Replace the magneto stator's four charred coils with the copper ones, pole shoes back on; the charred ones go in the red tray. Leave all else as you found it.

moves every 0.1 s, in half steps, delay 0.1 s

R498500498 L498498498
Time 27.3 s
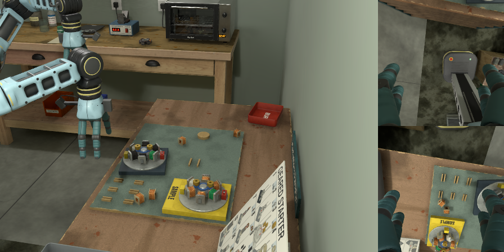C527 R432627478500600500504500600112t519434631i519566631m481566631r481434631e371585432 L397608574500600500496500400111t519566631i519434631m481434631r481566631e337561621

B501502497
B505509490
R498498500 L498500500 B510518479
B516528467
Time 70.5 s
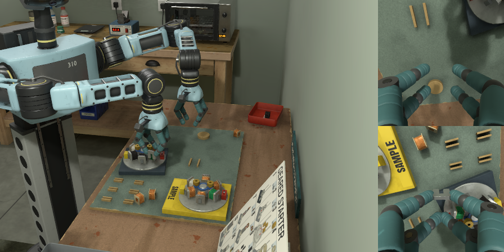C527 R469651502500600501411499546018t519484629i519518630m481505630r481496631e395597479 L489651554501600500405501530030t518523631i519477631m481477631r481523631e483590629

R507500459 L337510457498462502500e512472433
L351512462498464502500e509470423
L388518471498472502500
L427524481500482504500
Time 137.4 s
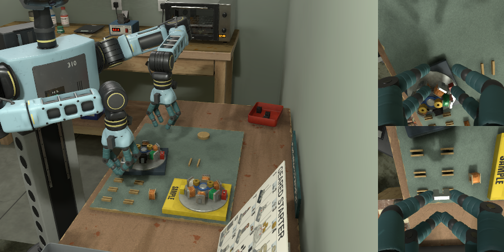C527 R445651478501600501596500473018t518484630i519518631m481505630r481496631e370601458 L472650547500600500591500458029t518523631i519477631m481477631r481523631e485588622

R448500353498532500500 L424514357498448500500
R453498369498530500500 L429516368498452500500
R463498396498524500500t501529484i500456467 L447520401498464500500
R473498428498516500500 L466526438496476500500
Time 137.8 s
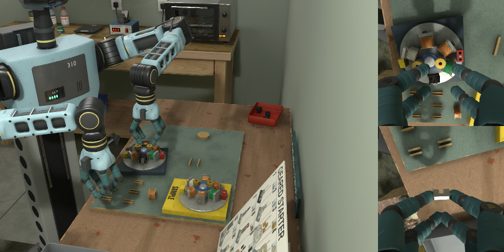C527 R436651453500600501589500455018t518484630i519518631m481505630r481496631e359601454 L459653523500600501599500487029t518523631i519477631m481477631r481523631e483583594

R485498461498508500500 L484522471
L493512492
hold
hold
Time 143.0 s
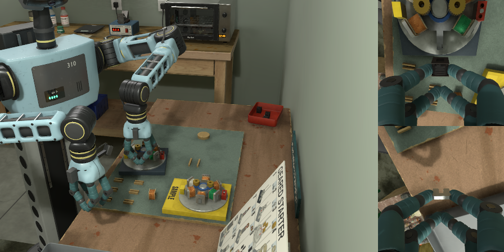C527 R433651443500600500586500449018t519484630i519518631m481505630r481496631e357601453 L457657506501600500600499496016t518515630i519483631m481495630r481504630e479586578

L593476604502556500500e533498610
L600494618504560500500e530508620
Rt499528486i499455464 L600500622504562500500
L600500622504562500500
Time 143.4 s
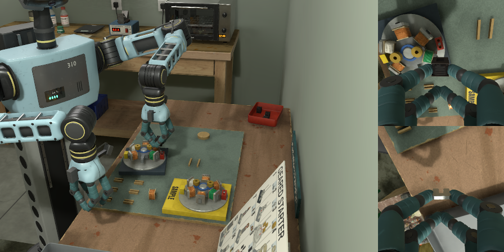C527 R433651443500600500586500449018t519484630i519518631m481505630r481496631e357601453 L473651523501600501593500462016t518515630i519483631m481495630r481504630e485585601

L600500624504562498500
L600500624504562498500i500544468
Ri499456465 L600500624504562498500
L602500626504562498500
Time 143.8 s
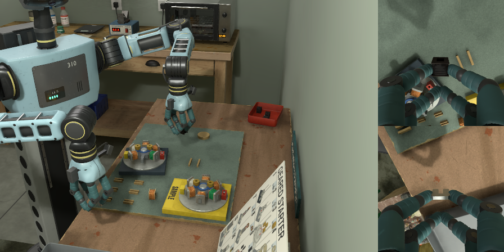C527 R433651443500600500586500449018t518483630i519517630m481505630r481496631e357601453 L489651541502600501576500435016t518515630i519483631m481495630r481504630e486589617

L604500625504562496500e474528596
Ri499456466 L604500625504562496500e471526584
Ri499456466 L604500625504562496500e469526576
Rt501530484i499456465 L604500625502562496500e472528562
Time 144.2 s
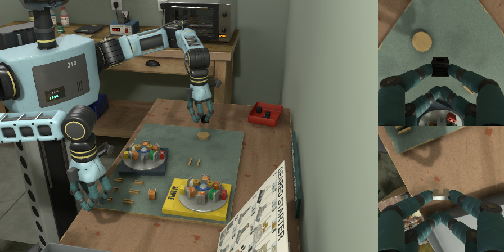C527 R433651443500600500586500449018t518483630i519517630m481505630r481496631e357602453 L506651562503600501548500412016t518515630i519483631m481495630r481504630e482594635

Ri499456465 L605502627502562498500e473524552
Ri499456466 L607500627502562496500
Rt500529485i499456466 L609500627504562496500
Ri499456466 L609500627502562496500
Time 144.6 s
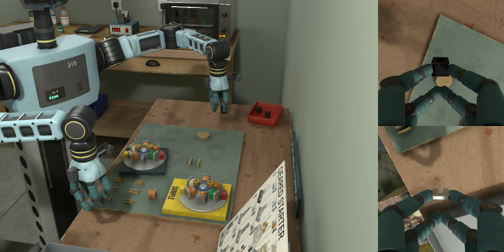C527 R433651443500600500586500449018t519483630i519517630m481505630r481496631e357602453 L525651583504600500514499401016t518515630i519483631m481495630r481504630e477599645

Ri499456466 L609500627502560496500
Ri499456466 L608506625502558496500
Ri499456466 L604516619502552494500
Ri499456466 L591536604502540496500
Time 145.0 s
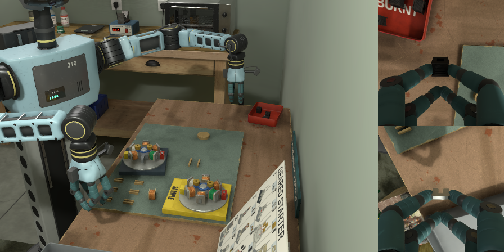C527 R433651443500600500586500449018t519483630i519517630m481505630r481496631e357602453 L544651604505600498478499402016t518515630i519483631m481495630r481504630e476600646

Ri499456466 L576554585502526496500
Ri499456466 L554556561
Ri499456466 L535548540
Ri499456466 L517528521502502496500t500471484i500544467
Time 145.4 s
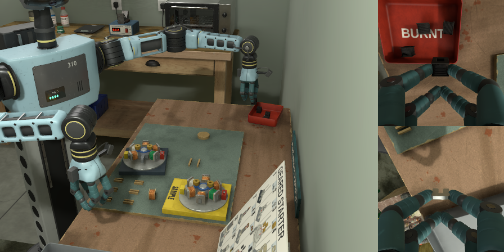C527 R433651443500600500586500449018t519483630i519517630m481505630r481496631e357602453 L558659619505600496461499408016t518515630i519483631m481495630r481504630e480600639

Ri499456466
Ri499456466 L500502504
Ri499456466 L498498502502500498500
Ri499456466
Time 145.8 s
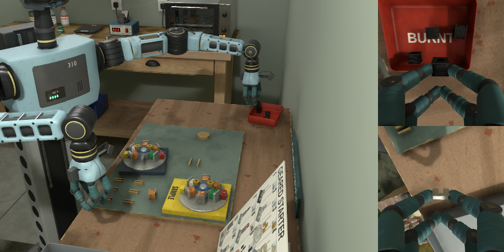C527 R433651443500600500586500449018t519483630i519517630m481505630r481496631e357602453 L560662621506600497460500408016t518515630i519483631m481495630r481504630e481601637

hold
L496502498
L496516498
L496534496
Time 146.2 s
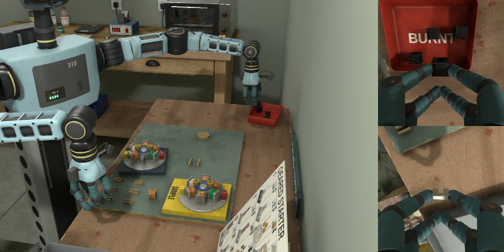C527 R433651443500600500586500449018t519483630i519517630m481505630r481496631e357602453 L561662622507600498460500408016t518515630i519483631m481495630r481504630e481601637

L498548496
L498554498
L498546498
L496532498
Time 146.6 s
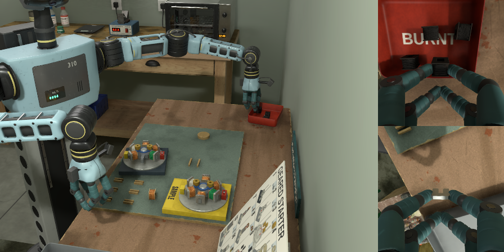C527 R433651443500600500586500449018t519483630i519517630m481505630r481496631e357602453 L561671621507600498460501408016t518515630i519483631m481495630r481504630e482604636

L496516500
L496506500500500500500
hold
hold
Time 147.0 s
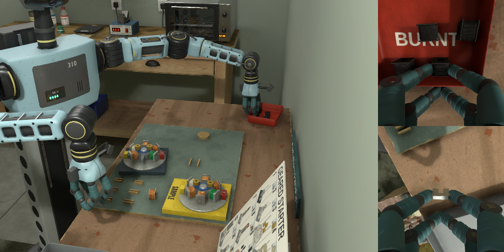C527 R433651443500600500586500449018t519483630i519517630m481505630r481496631e357602453 L561674621507600498460501408016t518515630i519483630m481495630r481504630e482605635

hold
Lt500485494i500526488m500523486r500477486
Lt500499500i500499500m500501500r500501500
Lt500502500i500498500m500498500r500502500
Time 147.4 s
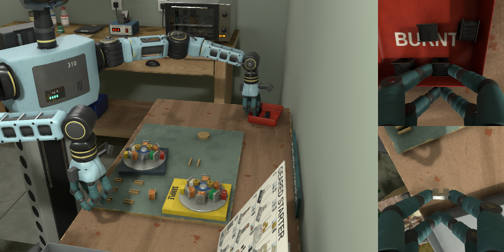C527 R433651443500600500586500449018t519483630i519517630m481505630r481496631e357602453 L561674621507600498460501408016t518515630i519483631m481495630r481504630e482605635

Lt500504500i500496500m500496500r500504500
Lt500509500i500493500m500486500r500513500
Lt500510500i500492500m500485500r500515500
Lt500505500i500496500
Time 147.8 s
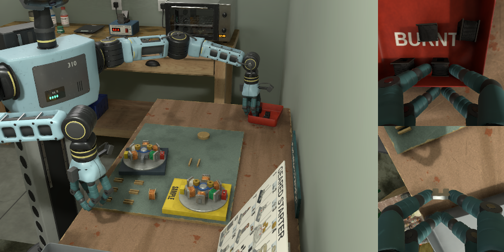C527 R433651443500600500586500449018t519483630i519517630m481505630r481496631e357602453 L561675621507600498460500408025t518520630i519478631m481490631r481509631e482605635

Lt500499500i500501500m500493500
Re502500502 L496486500t500497501r500504500e502490494
L496466500i500503500
L494440496
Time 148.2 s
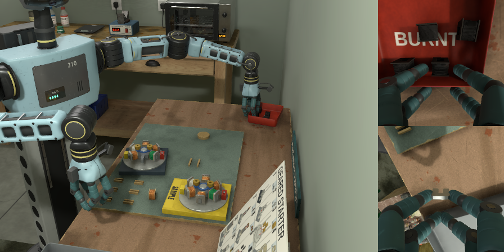C527 R433651443500600500586500449018t519483630i519517630m481505630r481496631e357602453 L561674621506600498460500408032t518524630i519475631m481478631r481522631e482605635

L489414491
L469416462500498500500t500501500i500499500m500498500r500502500
L443442424500494502500
L419472389500492502500
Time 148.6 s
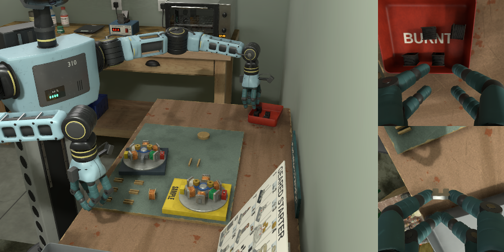C527 R433651443500600500586500449018t519483630i519517630m481505630r481496631e357601453 L559663619507600497460500408030t518523631i519477631m481477631r481523631e481601638

L405490370500490502500t500501500
L401496364500490502500
L399500364500490504500
L399500364500490504500e512488475
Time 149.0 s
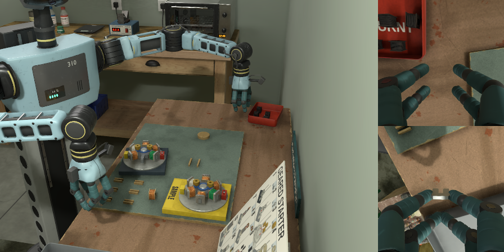C527 R433651443500600500586500449018t519483630i519517630m481505630r481496631e357601453 L545659599507600499465501406032t518524631i519476631m481476631r481525631e478600643

L399500364498490504500e518480465
L401498364498490504500
L401500364498490504500
L401500364500490504500
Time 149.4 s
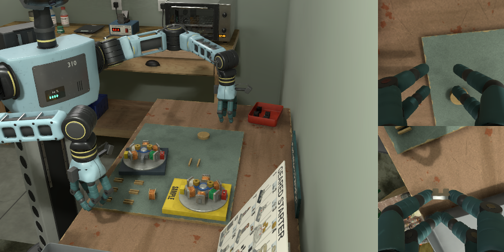C527 R433651443500600500586500449018t519483630i519517630m481505630r481496631e357602453 L529659577506600499470501404032t518524631i519476631m481476631r481525631e480598639

L399502364500490504500
L399500364498490504500e526476404
Re502494502 L399500362498490504500e521476396
L399500362498490504500e516478383
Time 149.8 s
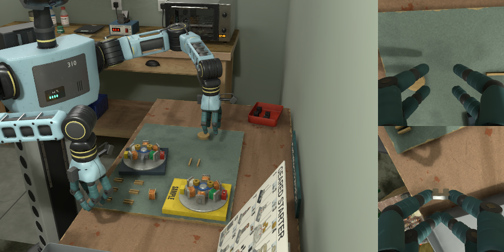C527 R433651443500600500586500449018t519483630i519517630m481505630r481496631e357602453 L513659554504600500476501403032t518525631i519476631m481476631r481525631e485595626

L399500364498490504500e510484375
L399502364498492504500e500484374
L401502364498490502500e491494368
L401502364498490502500e481500363
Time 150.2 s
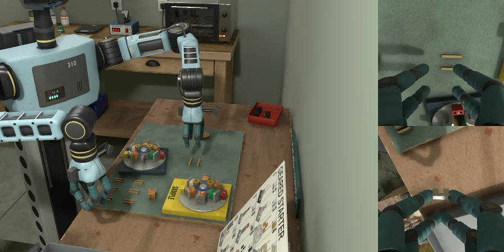C527 R433651443500600500586500449018t519483630i519517630m481505630r481496631e357601453 L497659531503600500482501402032t518525631i519476631m481476631r481525631e487591606

L399500364498490502500e469504362
L399502364498490504500e455506361
L399500364498490502500
L403502370498492502500
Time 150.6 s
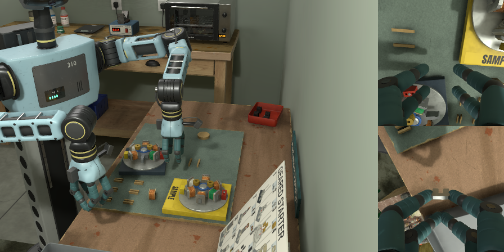C527 R433651443500600500586500449018t519483630i519517630m481505630r481496631e357601453 L478659505502600501488501401032t518525631i519476631m481476631r481525631e480590578

L408506380498492502500
L423514401
L443524428496496502500
L465524458
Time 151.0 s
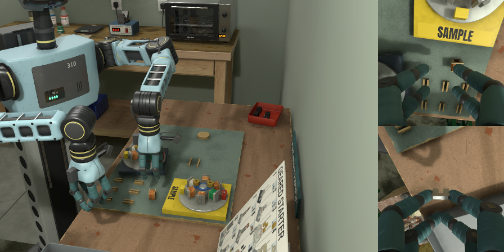C527 R433651443500600500586500449018t519483630i519517630m481505630r481496631e357601453 L465660487501600502492502400032t518525631i519476631m481476631r481525631e470593563

L483518481
hold
hold
hold
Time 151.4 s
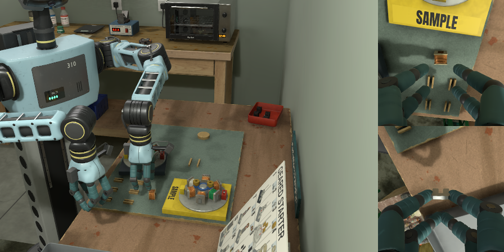C527 R433651443500600500586500449018t519483630i519517630m481505630r481496631e357601453 L461663482500600500493500400032t518525631i519476631m481476631r481525631e466596558

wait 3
L500500504
hold
hold
L502518506
L502536506
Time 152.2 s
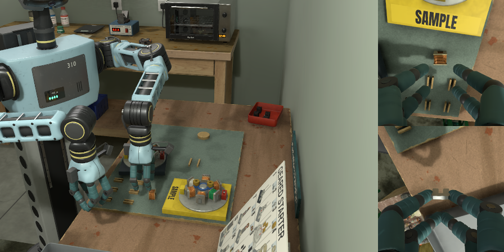C527 R433651443500600500586500449018t519483630i519517630m481505630r481496631e357601453 L461664482500600500493500400032t518525631i519476631m481476631r481525631e466596558

L502550506
L500546506500500500500t500495500i500505500m500504500r500496500
L500532504
L498516504t500495500m500504500r500496500
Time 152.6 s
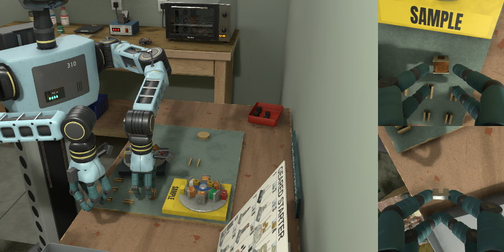C527 R433651443500600500586500449018t519483630i519517630m481505630r481496631e357601453 L462671482500600500493500400029t518522631i519477631m481477631r481524631e466600557

Rt499530484 Lt500495500i500505500m500504500r500496500
Lt500495500i500505500m500504500r500496500
Lt500495500m500504500r500496500
Lt500500499i500499500m500504501r500496501
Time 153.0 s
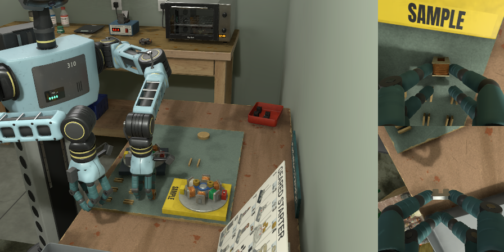C527 R433651443500600500586500449018t518483630i519517630m481505630r481496631e357601453 L461673482500600500493500400020t518518632i519481631m481482631r481519631e466601557

Lm500504500r500496500
Lt500501499m500504500r500496500
Lm500505500r500495500
Li500501500m500505500r500495500
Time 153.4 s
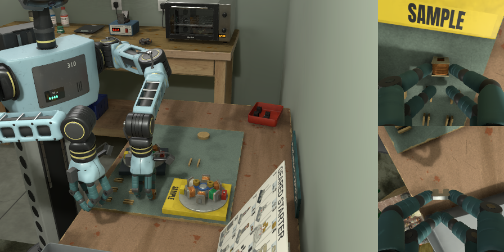C527 R433651443500600500586500449018t518483630i519517630m481505630r481496631e357601453 L461673482500600500493500400022t518519631i519480631m481486631r481515631e466601557

Lm500505500r500495500
Lm500505500r500495500
Lm500505500r500495500
Lm500505500r500495500
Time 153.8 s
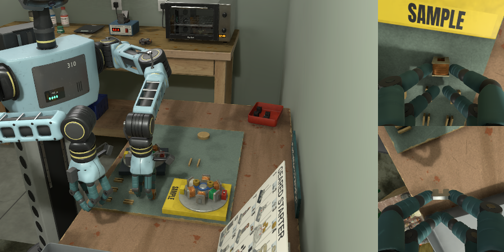C527 R433651443500600500586500449018t518483630i519517630m481505630r481496631e357601453 L461673482500600500493500400022t518519631i519480631m481492631r481508631e466601557

Lt500495499i500509497m500507497r500493497
Lt500483493i500528487m500524485r500476485
Lt500472486i500541474m500537470r500463470
Rt501530484i499457466 L500496504t500470482i500543469m500539464r500461465
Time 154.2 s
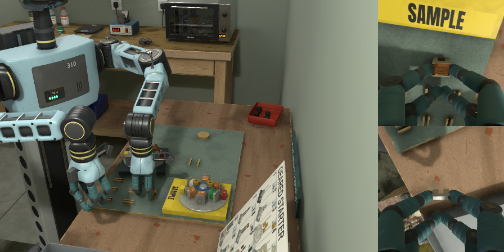C527 R433651443500600500586500449018t518483630i519517630m481505630r481496631e357601453 L461673482500600500493500400017t518517630i519483630m481495630r481505630e466601557

Ri499457466 L500476504t500470483i500543469m500539465r500461465
Ri499457466 L500450504
Ri499456466 L498412504500498500500i500544468
Ri499456466 L497386508500488500500
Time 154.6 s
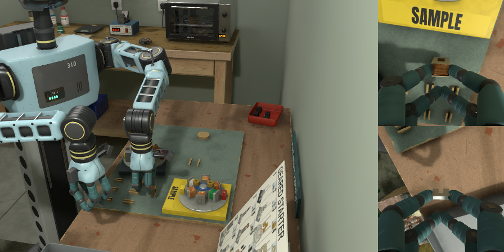C527 R433651443500600500586500449018t519483630i519517630m481505630r481496631e357601453 L462668482500600500493500400016t518516629i519483631m481496630r481505630e466599558

Ri499457466 L489396521500454500500
Ri499457466 L482426535500416500500
Ri499457466 L479462547502388500500e516456533
Ri499457466 L481484553502374502500
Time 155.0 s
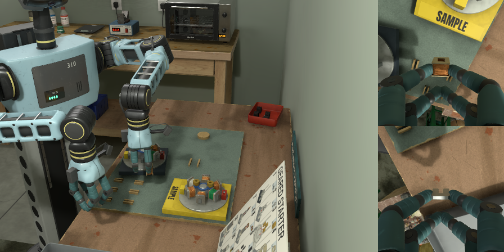C527 R433651443500600500586500449018t519483630i519517630m481505630r481496631e357601453 L460652485500600500523499403016t518516629i519483631m481496630r481505630e468590561

Ri499457466 L484496559502370502500
Ri499457466 L486500561500368502500
Ri499457466 L488502565500368500500
Ri499457466 L490508567500374500500
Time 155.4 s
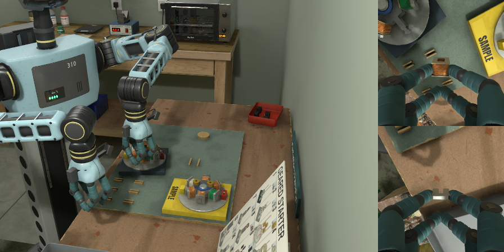C527 R433651443500600500586500449018t519483630i519517630m481505630r481496631e357601453 L457651496500600499588500453016t518516629i519483631m481496630r481505630e473582570

Ri499457466 L494538563502402500500
Ri499457466 L497568552502436502500
Ri499457466 L498578538502468502500
Ri499457466 L500566526
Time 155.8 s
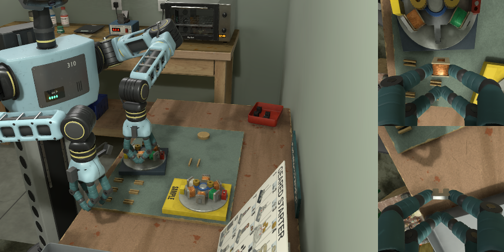C527 R433651443500600500586500449018t519483630i519517630m481505630r481496631e357601453 L456658504500600500600500495016t518516629i519483631m481496630r481505630e475581575

Ri499457466 L499540514
Ri499457466
Ri499457466 L498504504
Ri499457466
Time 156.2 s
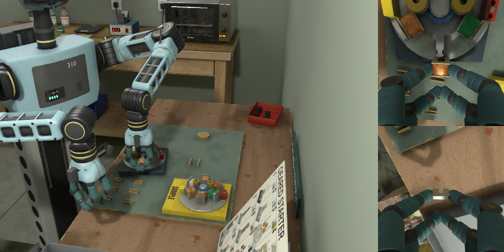C527 R433651443500600500586500449018t519483630i519517630m481505630r481496631e357601453 L456665506500600500600500498016t518516629i519483631m481496630r481505630e477584576

Ri499457466
Ri499457467
L498500506502498504500
L499502510505498508500
L499502512e502502502
L499502514
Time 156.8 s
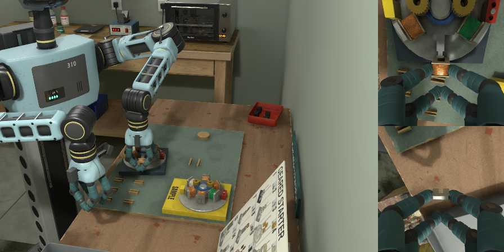C527 R433651443500600500586500449018t519483630i519517630m481505630r481496631e357601453 L456665507498600502600502499016t518516629i519483631m481496630r481505630e477584576

L499502514
L499502516
L499502516
L501500516
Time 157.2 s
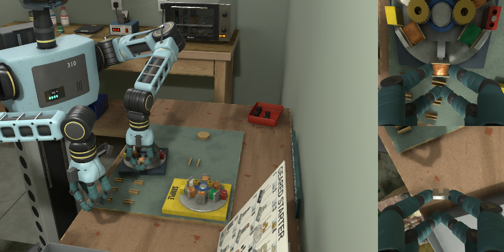C527 R433651443500600500586500449018t519483630i519517630m481505630r481496631e357601453 L456666509496600502600504499016t518516629i519483631m481496630r481505630e477584577

L501500516
L501500516
L499500516
L499500518
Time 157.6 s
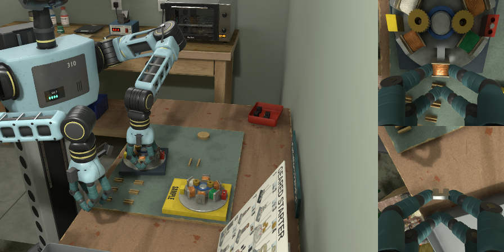C527 R433651443500600500586500449018t519483630i519517630m481505630r481496631e357601453 L456666511496600502600504499016t518516629i519483631m481496630r481505630e478583579

L499500518
L501500516
L499500516
L499500516
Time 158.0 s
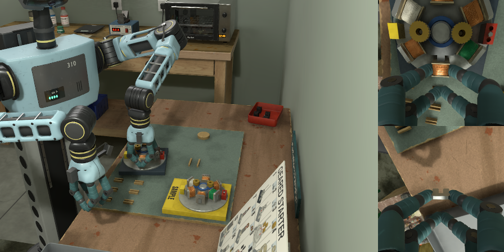C527 R433651443500600500586500449018t519483630i519517630m481505630r481496631e357601453 L456666513496600502600504499016t518516629i519483631m481496630r481505630e479583581

L499500516
L501500516
hold
hold
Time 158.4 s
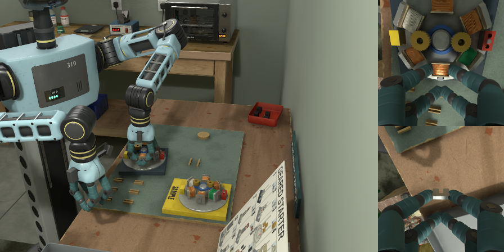C527 R433651443500600500586500449018t519483630i519517630m481505630r481496631e357601453 L456666515496600502600504499016t518516629i519483631m481496630r481505630e479582582

L501500508
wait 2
L500498504500500500500t500485494i500526488m500523486r500477486
L500498500t501500500i500501500m500499500r500499500
Lt500502500i500498500m500498500r500502500
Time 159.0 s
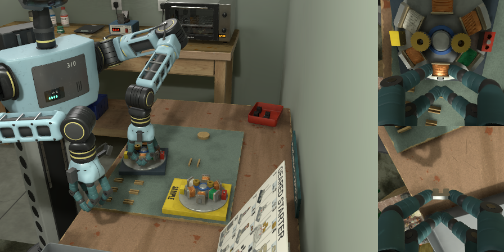C527 R433651443500600500586500449018t519483630i519517630m481505630r481496631e357601453 L456666515496600503600504500017t518516630i519483631m481495630r481505630e480582583

R501498508 L500498500t500504500i500496500m500496500r500504500
R506498524500496500500 Lt500507500i500494499m500488500r500513500
R513500545500492500500 L498494500t500509500i500493499m500486500r500514500
R525498581500484500500 L498476496t500504501i500496500
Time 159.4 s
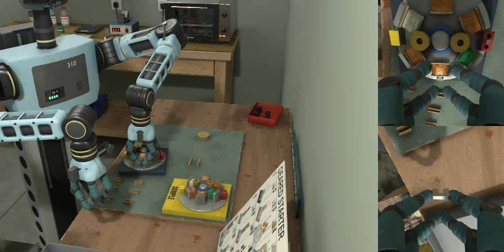C527 R434651445500600500587500450018t519483630i519517630m481505630r481496631e357601453 L456665515496600503600504500027t518521630i519478631m481488631r481512630e479582582

R535498612500478500500 L502454498i500501500m500492500r500507500
R543498637500472500500 L515432517t501498501
R548500653500468500500 L535424546t501506501i500494501m500490501r500510501
R550500659502466500500 L560440586498500498500t500509500i500491500m500489500r500512500
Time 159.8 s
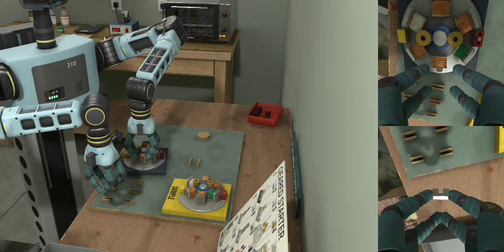C527 R440651463500600500592500462018t519483630i519517630m481505630r481496631e362601455 L457658516496600502600504499031t518524631i519477631m481478631r481522631e479580584

R551500661502466500500 L580462619498500496500
R551498661502468500500 L589480640m500494500r500506500
R550500659500468500500 L592488646500500496500e506522660
R546504649500470500500 L587490641500500496500i500499500e494532653
